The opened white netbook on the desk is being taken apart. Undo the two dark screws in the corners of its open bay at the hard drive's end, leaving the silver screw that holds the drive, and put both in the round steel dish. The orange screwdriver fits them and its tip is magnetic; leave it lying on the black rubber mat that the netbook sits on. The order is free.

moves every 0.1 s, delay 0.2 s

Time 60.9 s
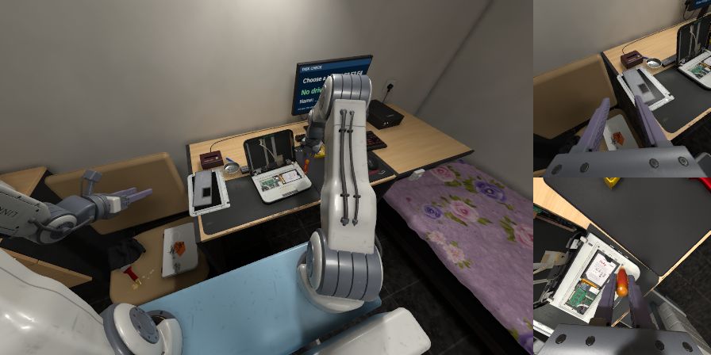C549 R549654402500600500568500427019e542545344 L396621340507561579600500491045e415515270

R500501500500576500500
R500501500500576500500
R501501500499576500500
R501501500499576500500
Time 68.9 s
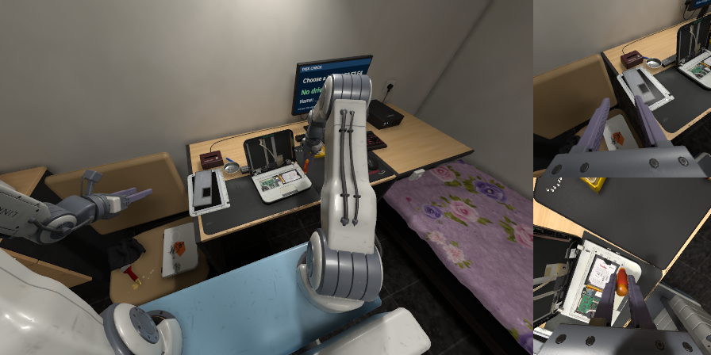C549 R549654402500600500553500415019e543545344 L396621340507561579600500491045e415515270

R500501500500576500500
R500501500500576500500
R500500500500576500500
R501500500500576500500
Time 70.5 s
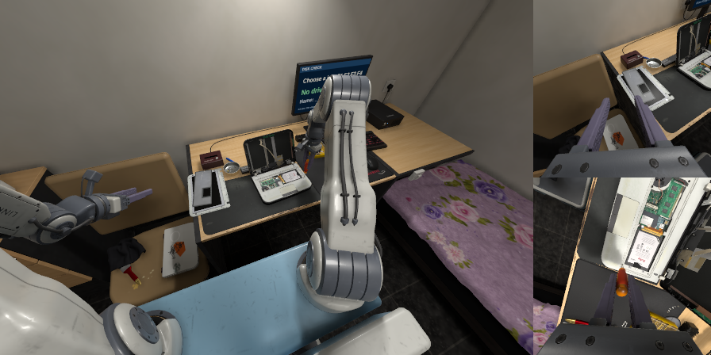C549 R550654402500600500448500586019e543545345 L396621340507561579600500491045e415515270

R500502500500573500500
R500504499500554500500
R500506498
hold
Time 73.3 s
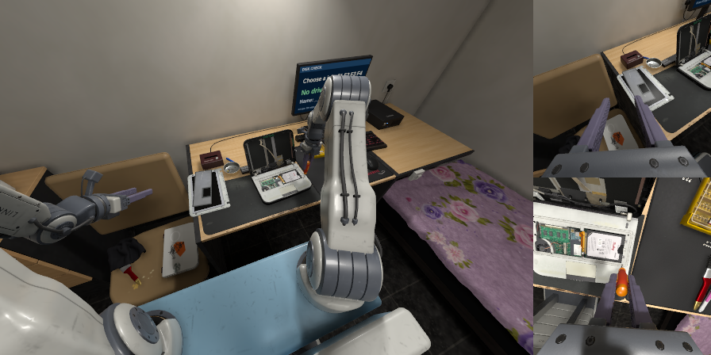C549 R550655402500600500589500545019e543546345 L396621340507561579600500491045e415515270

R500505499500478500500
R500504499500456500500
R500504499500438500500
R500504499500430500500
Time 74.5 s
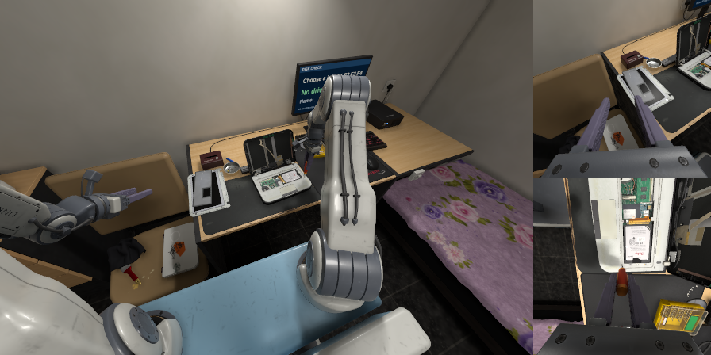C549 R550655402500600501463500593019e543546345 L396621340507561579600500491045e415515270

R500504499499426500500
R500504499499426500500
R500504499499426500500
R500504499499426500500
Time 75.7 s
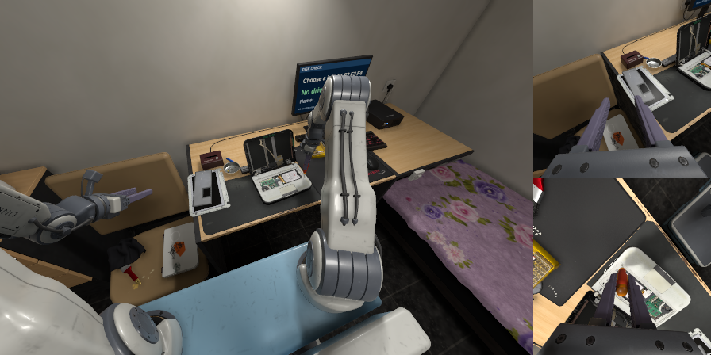C549 R549655402499600501459500409019e543546345 L396621340507561579600500491045e415515270

R500504499500426499500
R500504499500426500500
R501504498500426500500
R501504499500430500500
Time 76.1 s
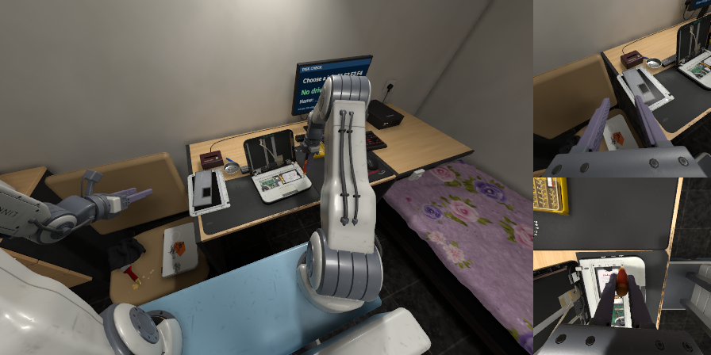C549 R549655402500600500543500410019e542546345 L396621340507561579600500491045e415515270

R501504499500448500500
R500504499500469500500
hold
hold
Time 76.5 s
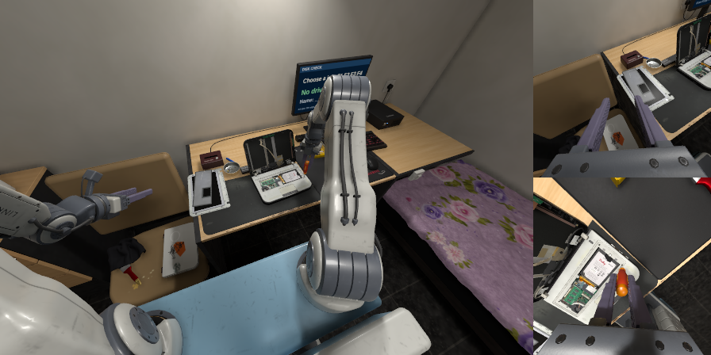C549 R549655402500600500588500453019e543546345 L396621340507561579600500491045e415515270

hold
hold
hold
R500504499500499500500
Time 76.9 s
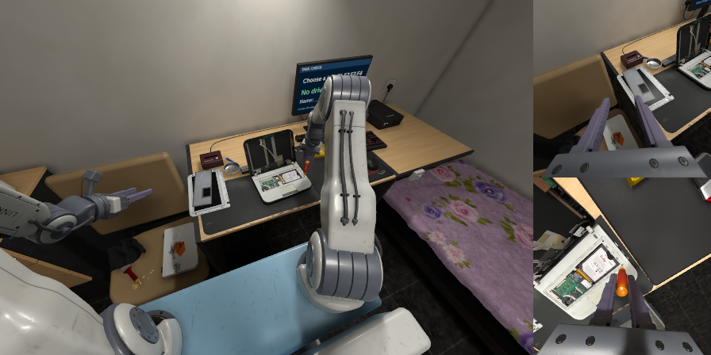C549 R549655402500600500593500463019e543546345 L396621340507561579600500491045e415515270

hold
hold
R500501500
R500496500
R500494501500514500500
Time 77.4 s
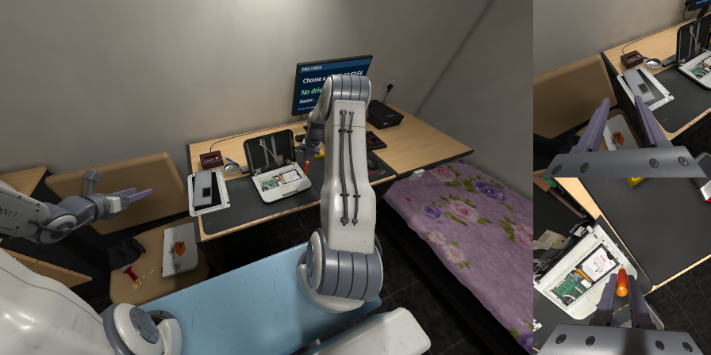C549 R549655402500600500593500464019e543546345 L396621340507561579600500491045e415515270

R500494501500535500500
R500496501500556500500
R500499501500568500500
R500500501500574500500
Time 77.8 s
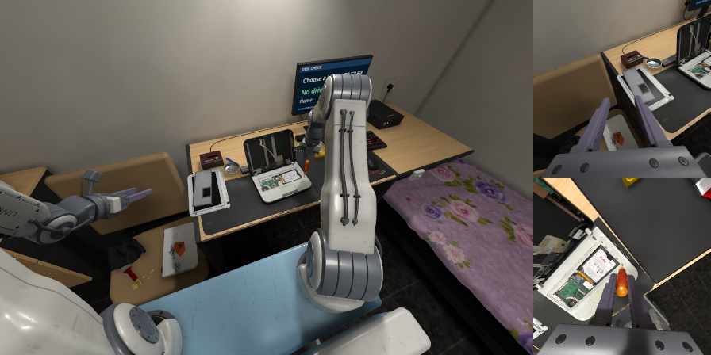C549 R549654402500600500588500453019e542545344 L396621340507561579600500491045e415515270

R500501501500576500500
R500501501500576500500
R500501500500576500500
R500501500500576500500
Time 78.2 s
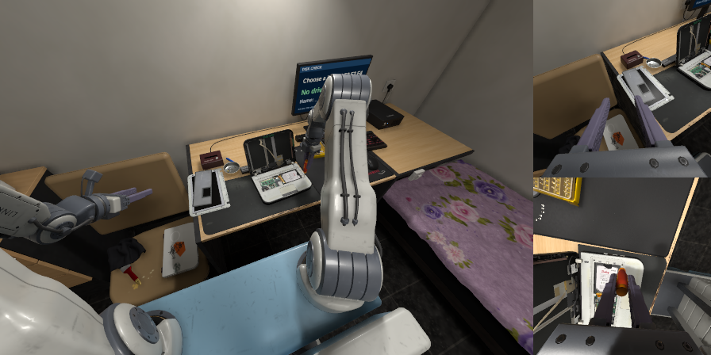C549 R549654402500600500523500403019e543545344 L396621340507561579600500491045e415515270

R500500500500576500500
R501500500500576500500
R501500500500576500500
R501500500500576500500
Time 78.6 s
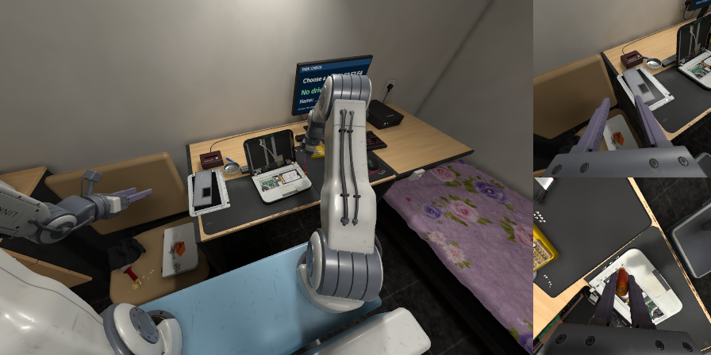C549 R549654402500600500454500411019e542545344 L396621340507561579600500491045e415515270

R501500500500577500500
R500500500500577500500
R500500500500577500500
R500500500500576500500
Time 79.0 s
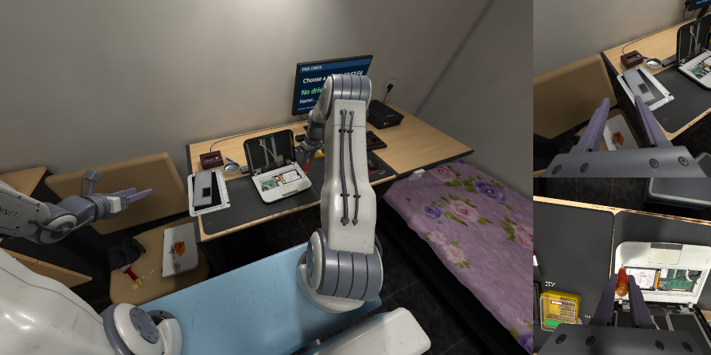C549 R550654402500600500402500483019e543545344 L396621340507561579600500491045e415515270

R500500500500576500500
R501500499500576500500
R501500499500576500500
R501500499500576500500
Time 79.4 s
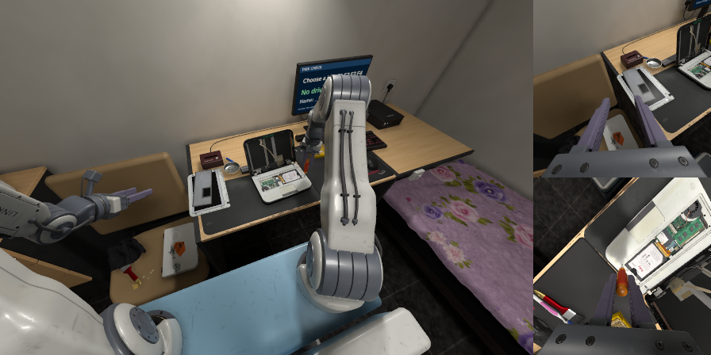C549 R550654402500600500414500551019e542545345 L396621340507561579600500491045e415515270

R500500500500576500500
R500501500500576500500
R499501500500576500500
R499503499500562500500
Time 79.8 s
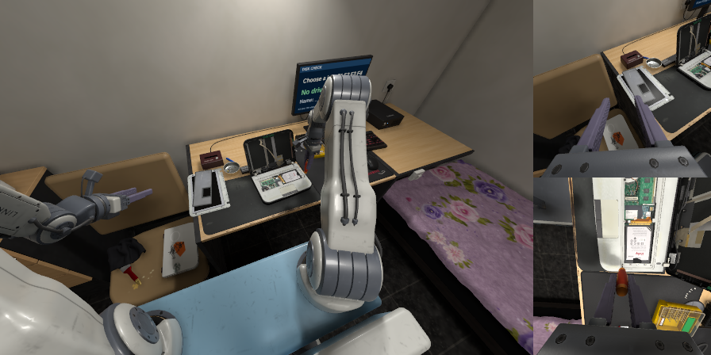C549 R550654402500600500488500599019e543546345 L396621340507561579600500491045e415515270

R499506498500541500500
R500507498
R500505498
R500505498500502500500
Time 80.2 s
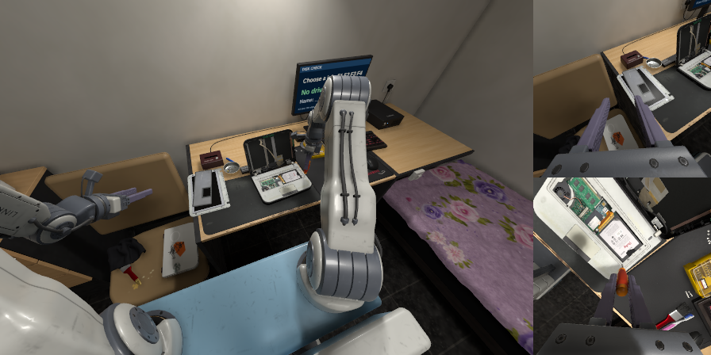C549 R550655402500600500546500589019e543546345 L396621340507561579600500491045e415515270

hold
hold
hold
hold
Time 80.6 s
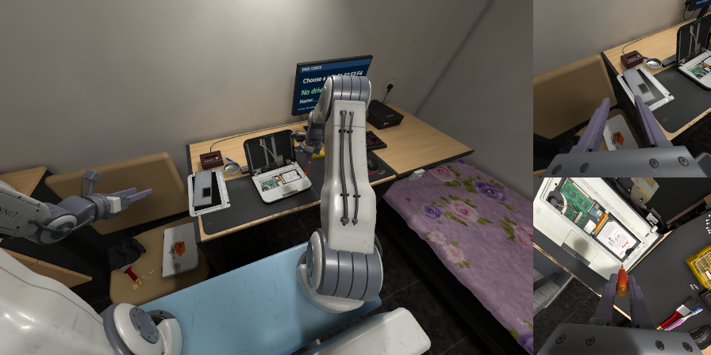C549 R550655402500600500552500585019e543546345 L396621340507561579600500491045e415515270

hold
R500505499500477500500
R500504499500454500500
R500504499500435500500
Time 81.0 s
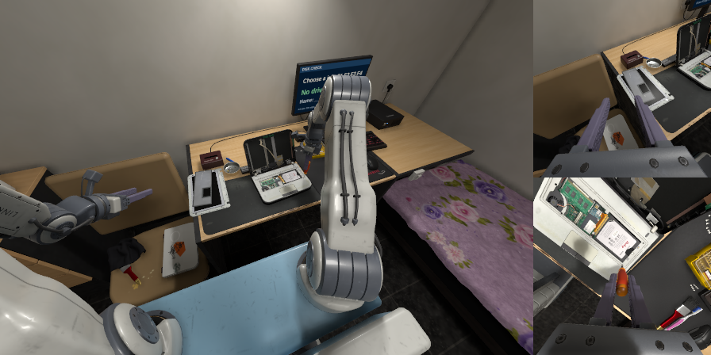C549 R550655402500600500552500586019e543546345 L396621340507561579600500491045e415515270

R500504500499427500500
R500504500499424500500
R500504500499422500500
R500504499500422500500
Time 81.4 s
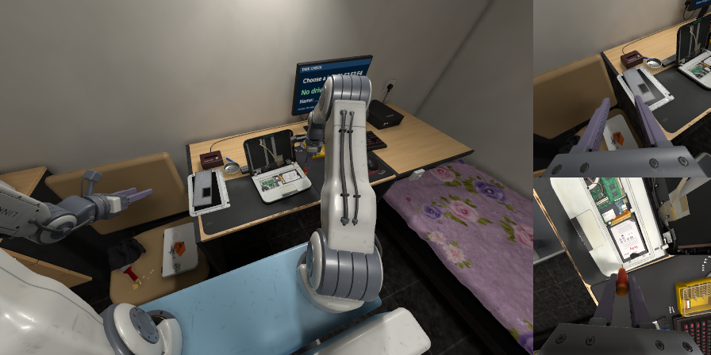C549 R550655402500600500491500600019e543546345 L396621340507561579600500491045e415515270

R500504499500422500500
R499504499500422500500
R499504499500422500500
R499504499499422500500
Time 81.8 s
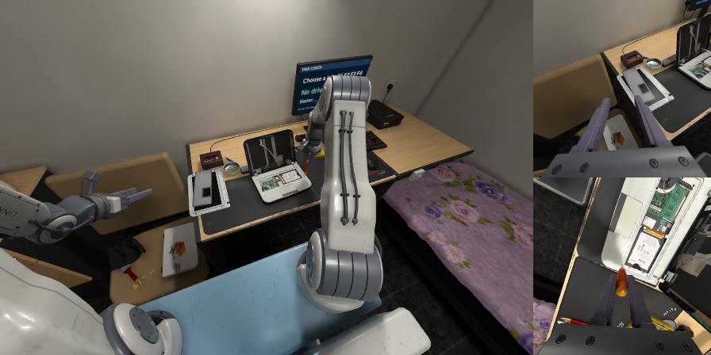C549 R550655402500600500428500569019e543546345 L396621340507561579600500491045e415515270

R499504499499422500500
R499504499499423500500
R499504498500423500500
R499504498500422500500
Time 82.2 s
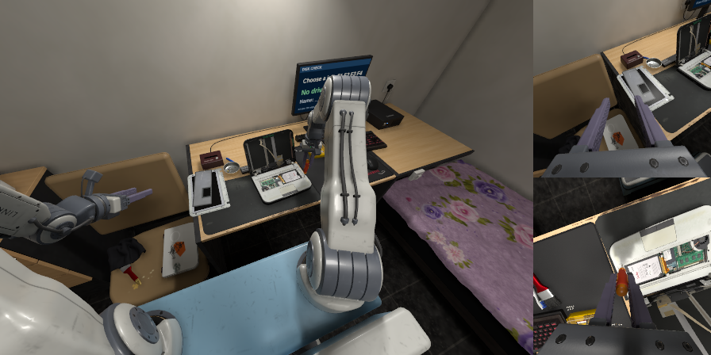C549 R550655402500600500401500485019e543546345 L396621340507561579600500491045e415515270

R500504498500422500500
R500504498499422500500
R500504498499422500500
R500504498499422500500
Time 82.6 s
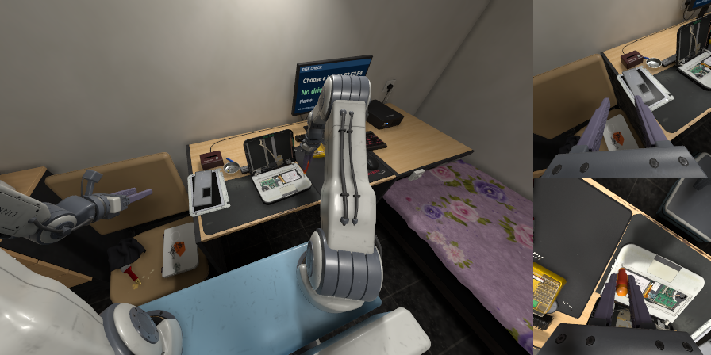C549 R549655402500600501435500424019e543546345 L396621340507561579600500491045e415515270

R500504498500422500500
R500504498500422500500
R500504498500422500500
R501504498500422500500
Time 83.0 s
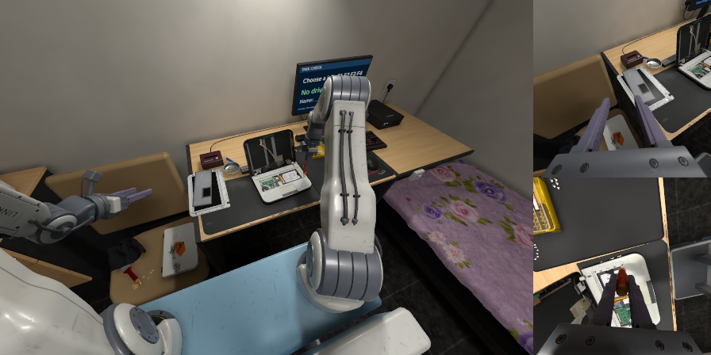C549 R549655402499600500511500401019e543546345 L396621340507561579600500491045e415515270

R501503499500426500500
R501499500500445500500
R500495500500471500500
R500494501500508500500
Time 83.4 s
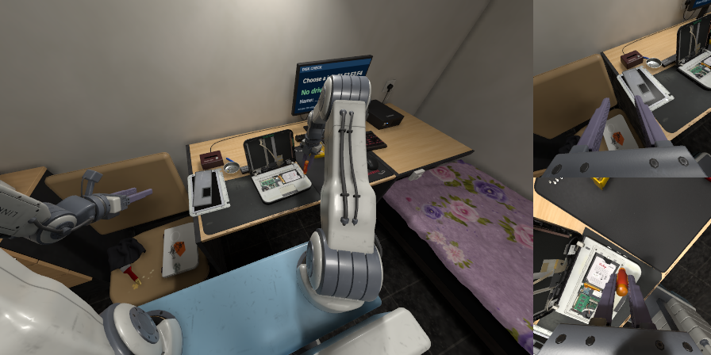C549 R549655402500600500579500439019e543546345 L396621340507561579600500491045e415515270

R500494501500539500500
R500497501500561500500
R500499501500570499500
R500500501500574499500
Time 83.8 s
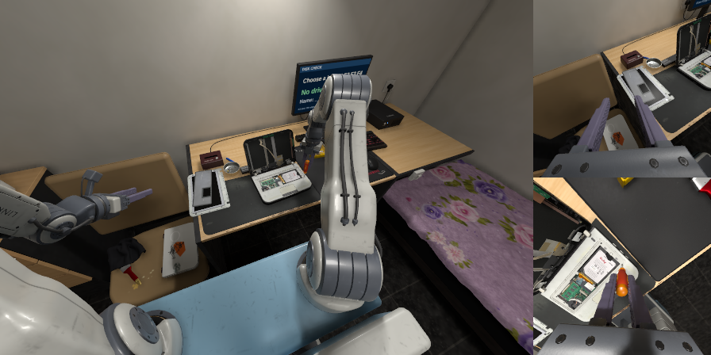C549 R549654402500600500581500441019e543545344 L396621340507561579600500491045e415515270

R500501501500575499500
R500501500500576500500
R500501500500576500500
R500501500500577500500
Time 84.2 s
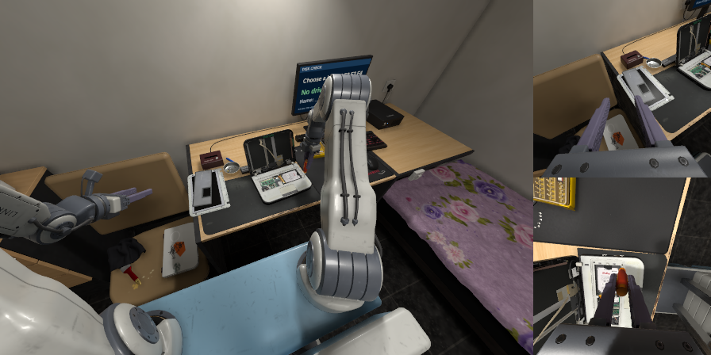C549 R549654402500600500525500403019e542545344 L396621340507561579600500491045e415515270

R500501500500577500500
R501500501500576500500
R501500500500576500500
R501500500500576500500
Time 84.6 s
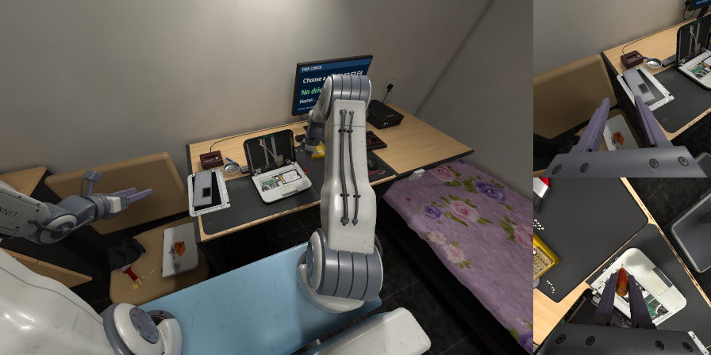C549 R549654402500600500438500421019e542545344 L396621340507561579600500491045e415515270

R500500500500576500500
R500500500500576500500
R500500500500576500500
R501500500500577500500
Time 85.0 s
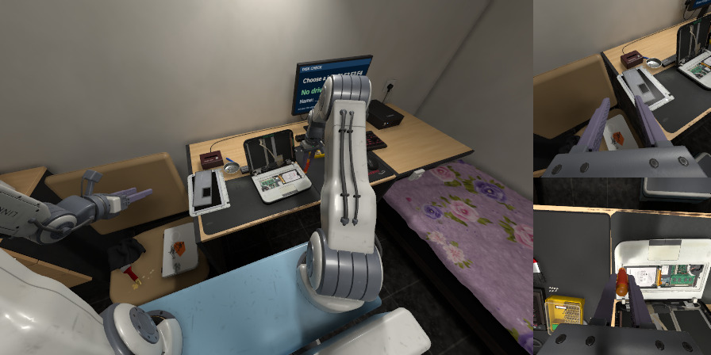C549 R550654402500600500402500480019e543545345 L396621340507561579600500491045e415515270

R501500499500577500500
R501500499500577500500
R500500499500576500500
R500500499500576500500
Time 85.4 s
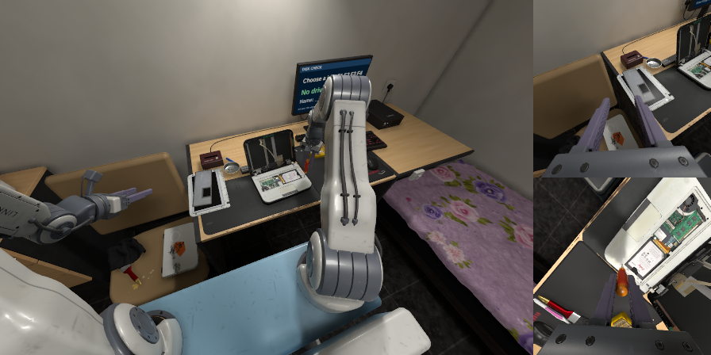C549 R550654402500600500419500558019e543545345 L396621340507561579600500491045e415515270

R500500500500576500500
R500501500500576500500
R500501500500572500500
R499504498500554500500
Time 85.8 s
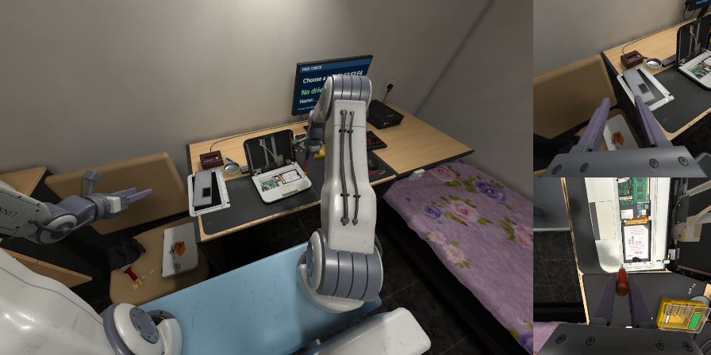C549 R550654402500600500486500599019e543545344 L396621340507561579600500491045e415515270

R499506498
R499506498
R500505498
hold
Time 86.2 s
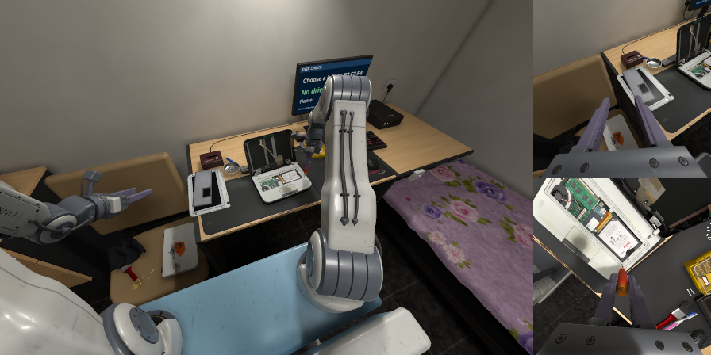C549 R550655402500600500548500588019e543546345 L396621340507561579600500491045e415515270

hold
hold
hold
hold
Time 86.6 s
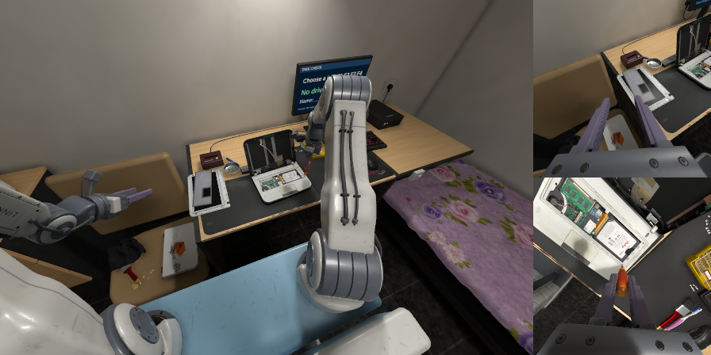C549 R550655402500600501552500586019e543546345 L396621340507561579600500491045e415515270

R500505499499477500500
R500504499499454500500
R500504499499435500500
R500504499500427500500
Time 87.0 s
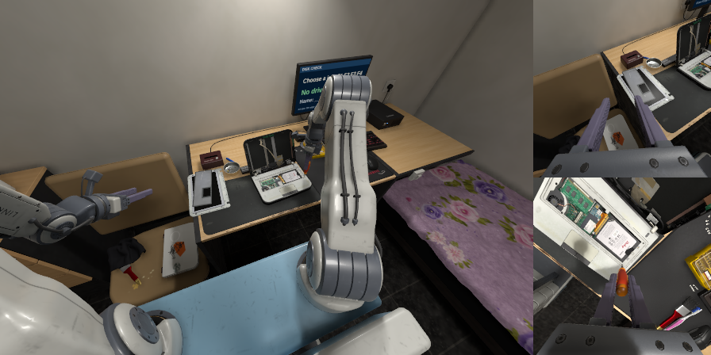C549 R550655402500600500544500590019e543546345 L396621340507561579600500491045e415515270

R500504499500424500500
R500504499500423500500
R499504499499423500500
R499504499499422500500
